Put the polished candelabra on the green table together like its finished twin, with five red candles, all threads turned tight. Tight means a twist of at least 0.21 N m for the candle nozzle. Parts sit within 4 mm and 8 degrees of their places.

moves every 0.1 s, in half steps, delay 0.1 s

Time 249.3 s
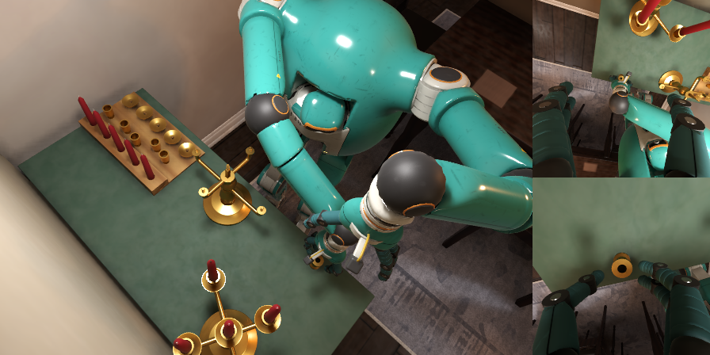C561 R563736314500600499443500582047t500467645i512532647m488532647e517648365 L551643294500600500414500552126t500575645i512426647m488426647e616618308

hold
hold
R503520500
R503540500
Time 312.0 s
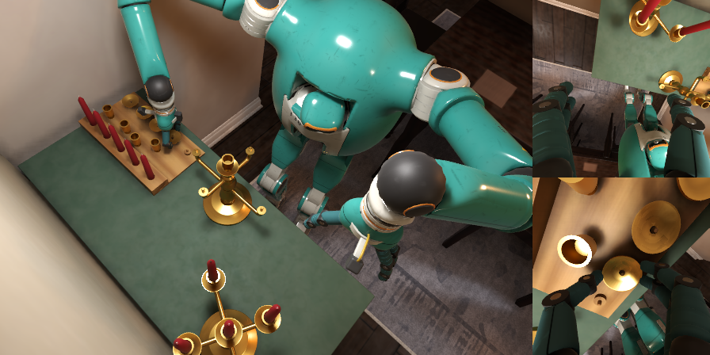C561 R448744413500600503509497600050t500467645i512534647m488533647e436632463 L551643294500600500414500552126t500575645i512426647m488426647e617617308

R500472500
R500474500
R500484500
hold
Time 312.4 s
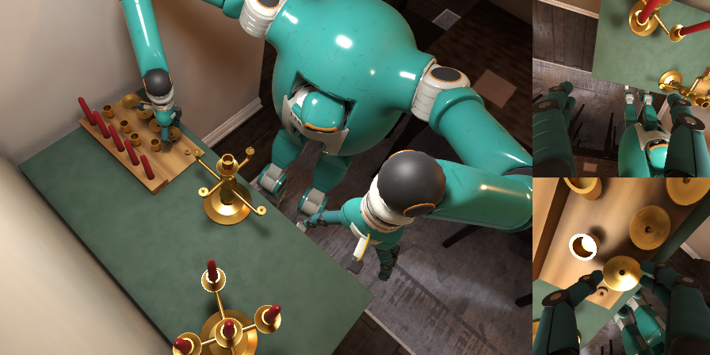C561 R448739413500600503509497600050t500467645i512534647m488533647e437630466 L551643294500600500414500552126t500575645i512426647m488426647e617617308

hold
hold
R501476498500492500500
R504450493500482500500
R510426485500474500500
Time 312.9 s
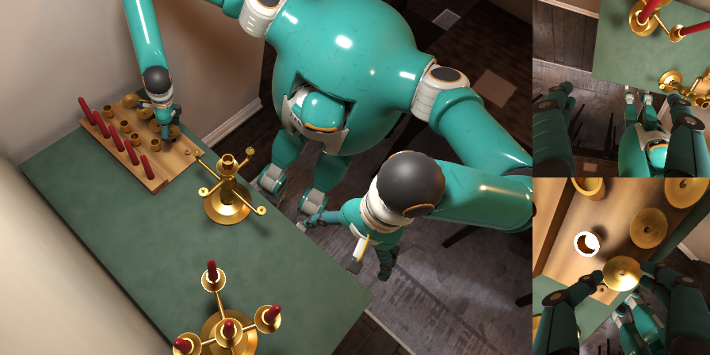C561 R448734412499600503502497600050t500467645i512534647m488533647e439629469 L551643294500600500414500552126t500575645i512426647m488426647e617617308

R518412476500466500500
R525408467500462500500
R533412460501462498500
R540418452501462498500
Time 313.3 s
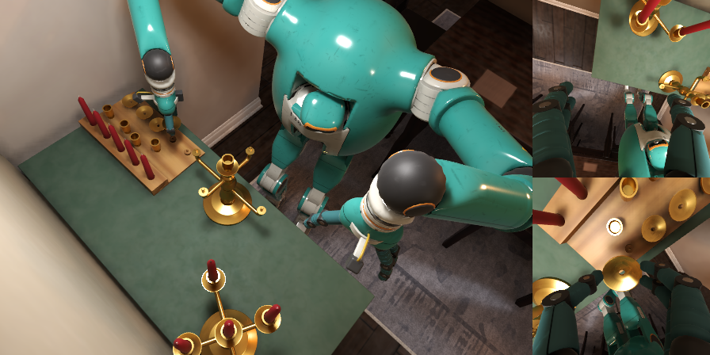C561 R454714406499600502475497597050t500467645i512534647m488533647e440625471 L551643294500600500414500552126t500575645i512426647m488426647e617617308

R545424449501462498500
R551430449500462500500e494474448
R554434448500462500500e496468439
R558440447500464500500
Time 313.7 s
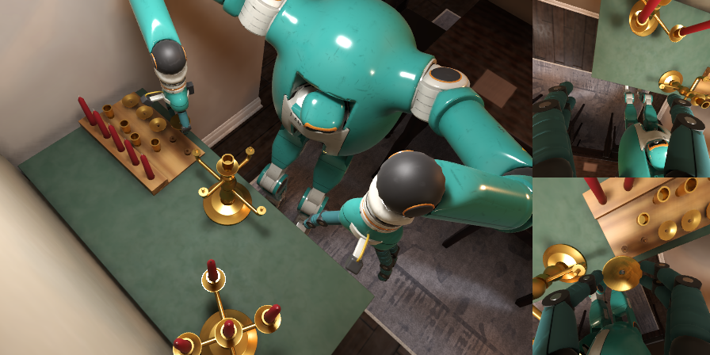C561 R465698395498600502448497586050t500467645i512534647m488533647e439620460 L551643294500600500414500552126t500575645i512426647m488426647e617617308

R561446446501464498500
R561452446501462498500
R562454445500462500500
R563458446500462500500
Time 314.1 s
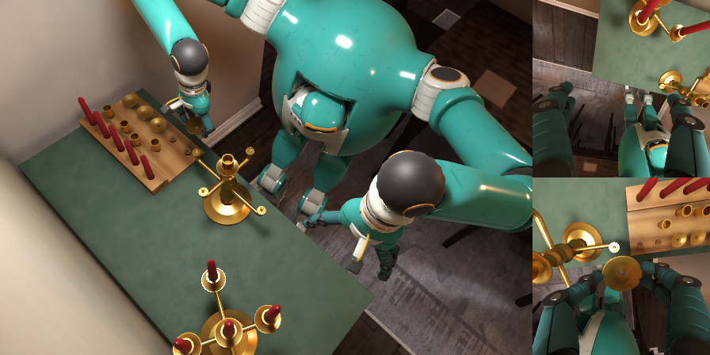C561 R479687383497600502426496568050t500467645i512534647m488533647e440613443 L551643294500600500414500552126t500575645i512426647m488426647e617617308

R563464446500462500500e521468421
R562468448498464499500
R559472448498464499500
R558476449501462498500
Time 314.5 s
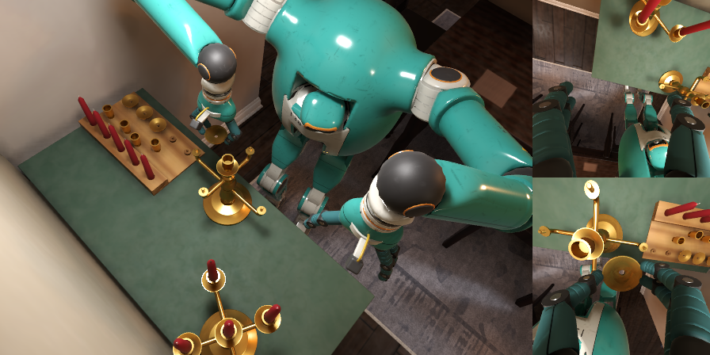C561 R493680371497600501410497544050t500467645i512534647m488533647e445608426 L551643294500600500414500552126t500575645i512426647m488426647e617617308

R554480451500462500500
R551486451500462500500e531490438
R545492452500462500500e533492442
R541498454500462500500
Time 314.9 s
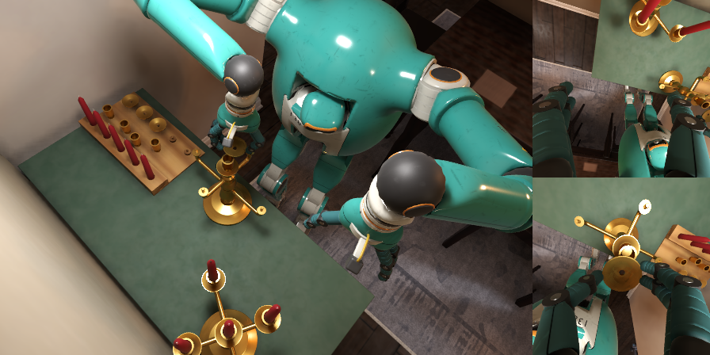C561 R503676362496600501402496520050t500467645i512534647m488533647e450606414 L551643294500600500414500552126t500575645i512426647m488426647e617617308

R539502457498464499500
R533512460498464499500
R529520462500462500500
R524530465500462500500
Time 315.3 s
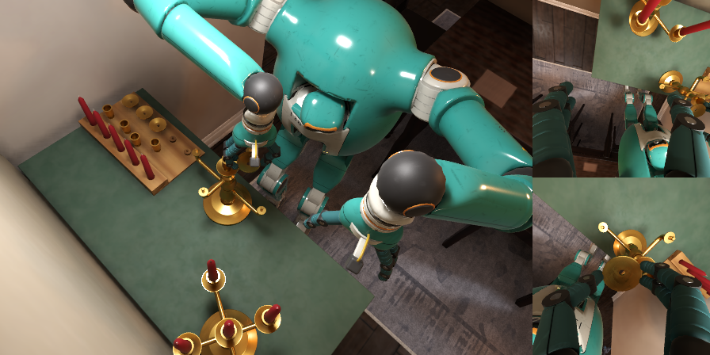C561 R512679352496600500401496488050t500467645i512534647m488533647e458609400 L551643294500600500414500552126t500575645i512426647m488426647e617617308

R520540470500462500500
R516550474500462500500
R512562479500464500500e509532471
R507572485500464500500e505536475
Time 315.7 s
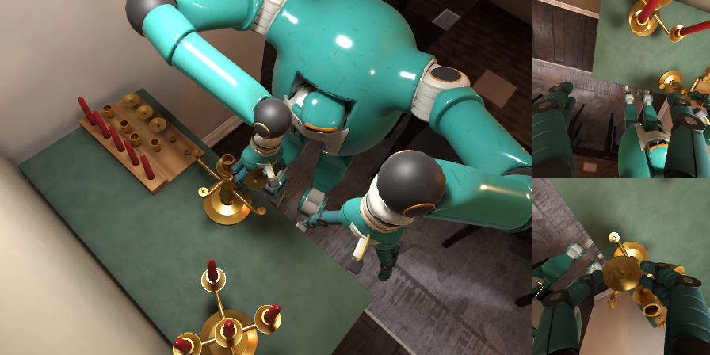C561 R516690346496600499408496460050t500467645i512534647m488533647e461616392 L551643294500600500414500552126t500575645i512426647m488426647e617617308

R505574491498468499500e501542480
R501558496498476499500
R500540500500486500500
R500520500500494500500
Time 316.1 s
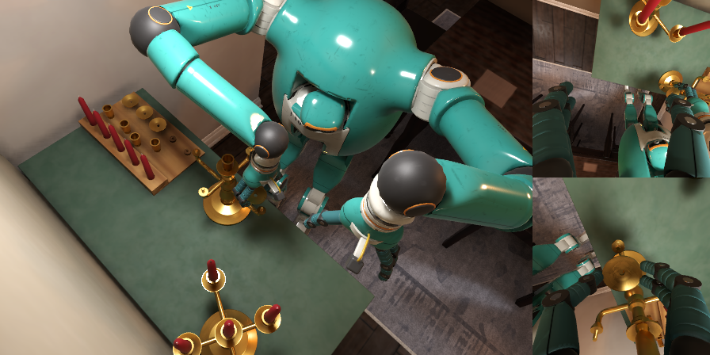C561 R516703345496600499417496444050t500467645i512534647m488533647e461623389 L551643294500600500414500552126t500575645i512426647m488426647e617617308

hold
hold
hold
R501500498
R504502495
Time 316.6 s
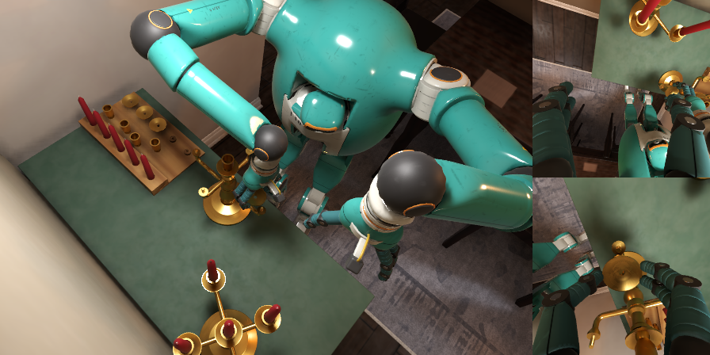C561 R516703344497600498418496443050t500467645i512534647m488533647e461624389 L551643294500600500414500552126t500575645i512426647m488426647e617617308

R506504492
R508504491
R508502491
R506502492498500499500
